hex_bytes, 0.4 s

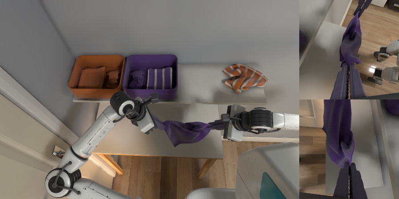R 200 836 352, -39 87 30, 26 -20 94, 3. L -17 770 333, 44 89 8, 38 -11 -92, 5. Base. Camera 1923, -7 86 51, 100 8 0

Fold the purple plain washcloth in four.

8B28345BE90E5AC74CF596E47499C56EDA949CEF40800800800
